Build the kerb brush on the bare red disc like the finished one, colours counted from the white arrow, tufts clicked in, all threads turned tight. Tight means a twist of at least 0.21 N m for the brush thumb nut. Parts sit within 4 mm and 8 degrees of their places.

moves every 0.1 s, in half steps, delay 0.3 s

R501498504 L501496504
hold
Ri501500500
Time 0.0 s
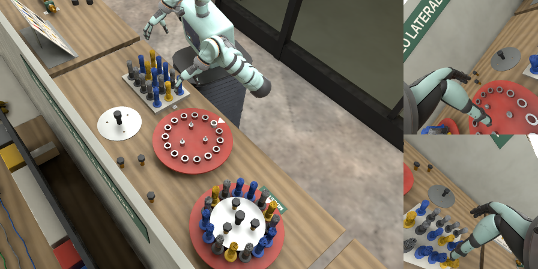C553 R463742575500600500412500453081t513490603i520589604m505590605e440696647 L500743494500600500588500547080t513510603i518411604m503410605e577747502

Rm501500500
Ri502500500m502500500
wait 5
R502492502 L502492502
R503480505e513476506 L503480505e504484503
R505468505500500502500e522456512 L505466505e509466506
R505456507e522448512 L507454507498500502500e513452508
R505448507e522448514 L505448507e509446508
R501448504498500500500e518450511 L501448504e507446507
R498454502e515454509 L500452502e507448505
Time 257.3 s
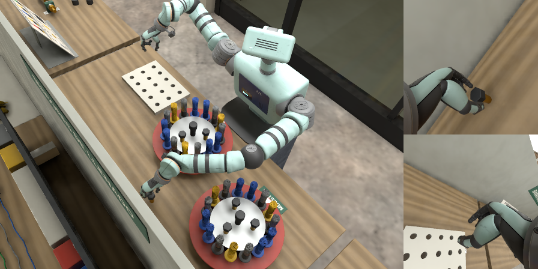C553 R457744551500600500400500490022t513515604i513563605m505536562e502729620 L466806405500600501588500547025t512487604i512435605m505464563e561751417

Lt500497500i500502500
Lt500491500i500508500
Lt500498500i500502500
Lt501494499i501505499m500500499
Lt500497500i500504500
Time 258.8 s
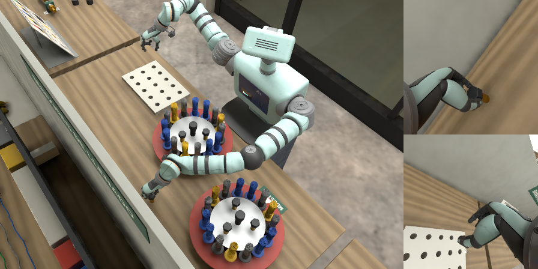C553 R457744551500600500400500490022t513515604i513563605m505536562e502729620 L466808405500600501588500547013t513479604i513442605m505464559e561753417

L504470501m500500497
L502442500
L504416501e499456504
L506396503
L508388510500502500500m500499499
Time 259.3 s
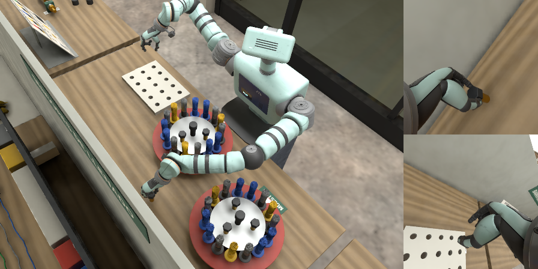C553 R457744551500600500400500490022t513515604i513563605m505536562e502729620 L466804405500600500588500547013t513479604i513442605m505463555e561751417

L513392519500506500500
L519406540500508500500
L530420560500508500500
L539438578500508500500e528450493
L545456591500508498500e525454496
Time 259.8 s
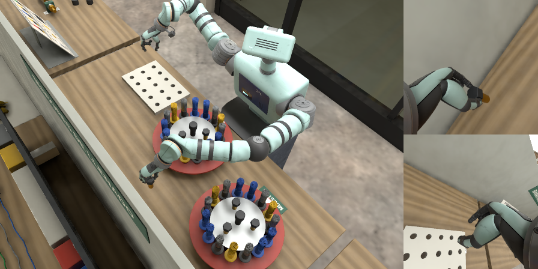C553 R457744551500600500400500490022t513515604i513563605m505536562e502729620 L468775410500600500590500544014t513479604i513442605m505463553e564735417

L546468596500508498500e520460502
L546472597502508498500e515464505
L546472596502508498500e510464510
L546472596502508500500
L546474597502508500500
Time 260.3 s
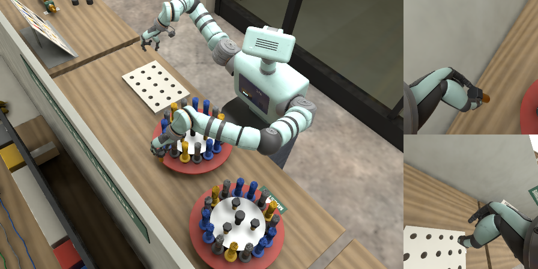C553 R457744552500600500400500490022t513515604i513563605m505536562e502729620 L478764431500600500593500537014t513479604i513442605m505462553e570724415

L546474597500508498500
L548472598500508498500
L546472597502508498500
L546472597502508498500
L546474597502508500500
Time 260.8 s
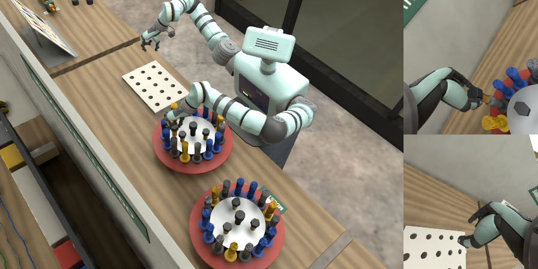C553 R457744551500600500400500490022t513515604i513563605m505536562e502729620 L490757457500600500595500530014t513479604i513442605m505462553e573714420

L546488594500508500500
L543506589500508498500
L533538569502508500500
L523570545502508500500
L515590521500506498500
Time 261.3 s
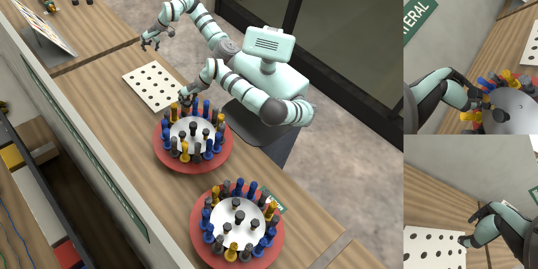C553 R457744552500600500400500490022t513515604i513563605m505536562e502729620 L501753484500600500597500523014t513479604i513442605m505462553e572703430

L507592505500506500500
L504570501502506500500
L504544501502504500500
L504520501500502500500
hold
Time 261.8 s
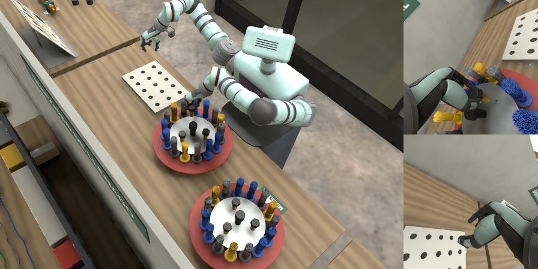C553 R457744551500600500400500490022t513515604i513563605m505536562e502729619 L505775492500600500599499517014t513479604i513442605m505462553e564710433

hold
hold
hold
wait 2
L502496498
hold
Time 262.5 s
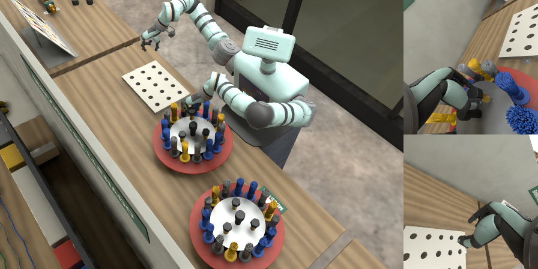C553 R457744551500600500400500490022t513515604i513563605m505536562e502729620 L505778492501600500599499516014t513479604i513442605m505462553e563711433

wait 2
L502510500
L500524500
L502522498
L502514498
hold
L504498501
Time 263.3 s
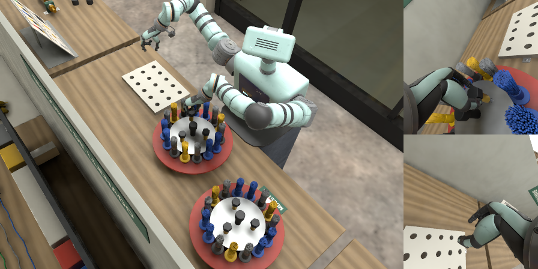C553 R457744552500600500400500490022t513515604i513563605m505536562e502729620 L505781492501600500599499516014t513479604i513442605m505462553e561713433

hold
hold
L502500500
L502504498
L502506498
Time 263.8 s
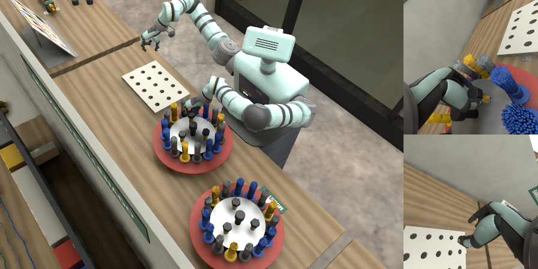C553 R457744552500600500400500490022t513515604i513563605m505536562e502729620 L505783492501600500599499516014t513479604i513442605m505462553e561714433

L502508500
L502510500
L502508500
L504504499
L502500498
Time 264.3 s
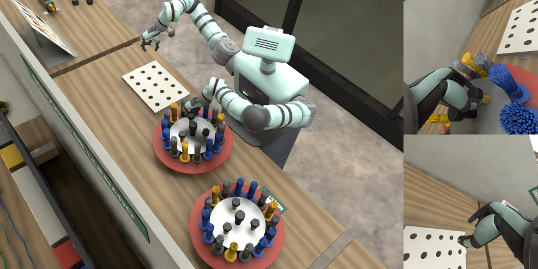C553 R457744551500600500400500490022t513515604i513563605m505536562e502729620 L505786492501600500599499516014t513479604i513442605m505462553e560716433

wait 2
L502498498t501490498i501509498
L501496496t500497499i500503499
L503496484t500501500i500499500
L508498477t500501500
L525498496t499501500i500498500
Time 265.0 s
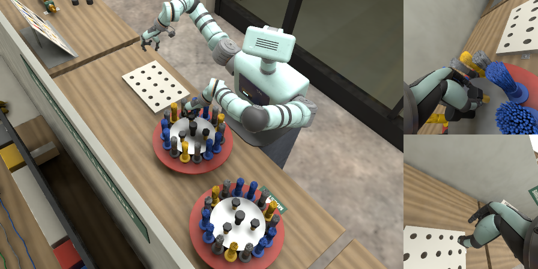C553 R458744552500600500400500490022t513515604i513563605m505536562e502729620 L505787492501600500599499516014t513480604i513443605m505462553e559716433

L534498524t499500500
L504496545
L471498548i502510499
L460498507i502511499
L467496460i501504500m500501502
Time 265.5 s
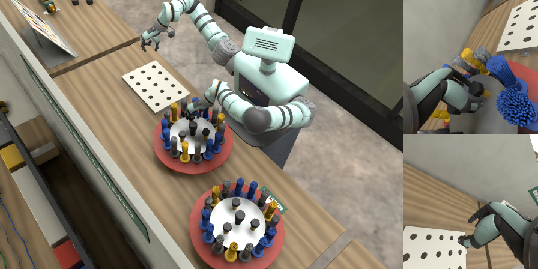C553 R457744551500600500400500490022t513515604i513563605m505536562e502729620 L508787492500600500599500516022t513482604i512431606m505462553e559715435

L503496440i500499500m500500505
L538498444t494495499i499497500m500500505
L549500486t491491499i499498500m500500504
L538500539t495494499
L501496563t498499500m500501503
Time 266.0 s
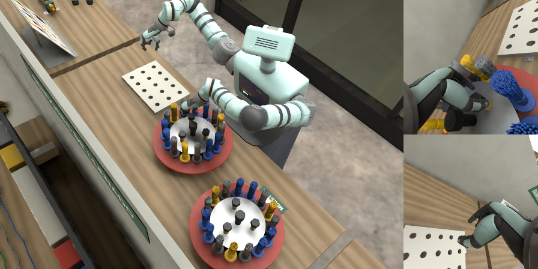C553 R458744552500600500400500490022t513515604i513563605m505536562e502728619 L503787489501600500599499516024t520489605i514441605m505463556e562717429

L468496557t499500500
L457496511i502509500
L467496460i501503500
L505498436i500501500m500499501
L541500442i499499500
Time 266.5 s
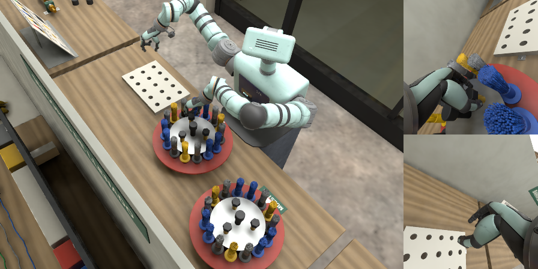C553 R457744552500600500400500490022t513515604i513563605m505536562e502729620 L503787497501600500599499516017t512481604i513439605m505464561e557716437

L548500484t491492500
L538498537t495495500i500499500
L501496563t498499500
L468496557t499500500
L457498511i502509500
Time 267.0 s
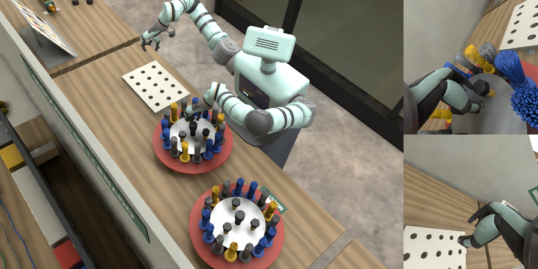C553 R458744551500600500400500490022t513515604i513563605m505536562e502728619 L507787488500600501599500516019t514483604i512440605m505463562e562716429

L467498458i500503500
L505498436
L541498442
L548498484t488492499
L538498539m500500501
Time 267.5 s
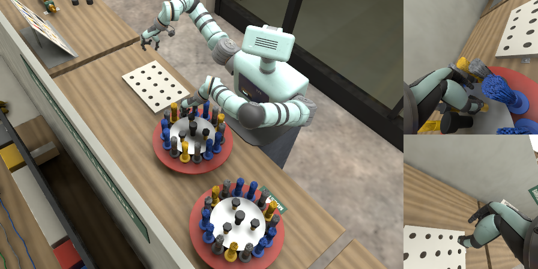C553 R457744553500600500400500491022t513515604i513563605m505536562e502729620 L501787494501600500599499516021t518486605i513440606m505463562e558718434

L501498563t499499500
L468498557
L457496511i502509499
L467496458i501503500
L505498436
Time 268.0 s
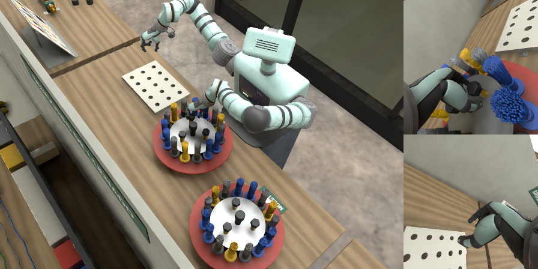C553 R457744550500600500400500490022t513515604i513563605m505536562e502729620 L507787493500600501599500516021t512482604i511432606m505463562e559715435

L541498442i500499500
L548500484t492491499
L538500539t495494499
L501496563t499498500
L468496557t499500500
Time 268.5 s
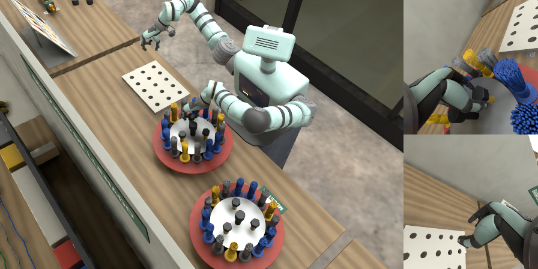C553 R458744552500600500400500490022t513515604i513563605m505536562e502728619 L505787488500600500599500516022t516486605i513440606m505463563e562717429

L457496511i502509499
L467498458i500503500
L506498434
L541498442i500499500
L548500484t488492500
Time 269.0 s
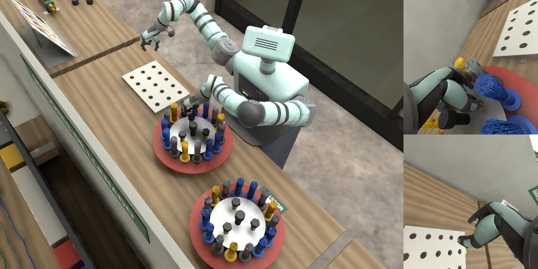C553 R457744553500600500400500491022t513515604i513563605m505536562e502729620 L501787496501600500599499516018t514482605i513440605m505463563e558718435

L538500537t494495499
L501496563t499499500
L468496557
L457496511i502509500
L467498458i501504500
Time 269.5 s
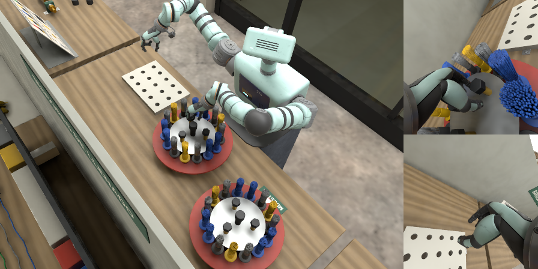C553 R458744550500600500400500490022t513515604i513563605m505536562e502729619 L508788490500600501599500516020t512482605i512435605m505463563e561715432

L505498436i500501500
L541498442
L547500486t491492499
L538500539t495495499
L501496561t499498500
